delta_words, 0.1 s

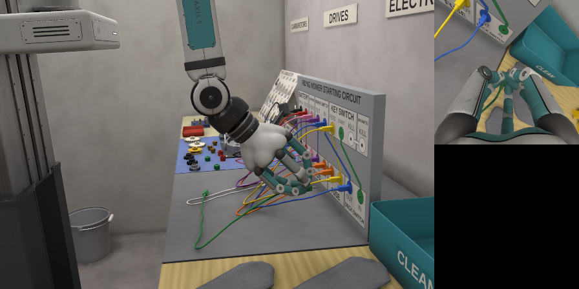R 153 271 699, 68 73 1, -21 21 -95, 6, tips 0 -10 143, 8 -3 142, 5 7 142, -4 13 144, -11 -8 144. Base. Camera 416, -2 25 97, 100 6 0

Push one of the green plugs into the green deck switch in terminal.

R right 38 down 11 away 27 tipright 1 close 6t500511493i484506488m490486488r510480485l520512485 B500500500
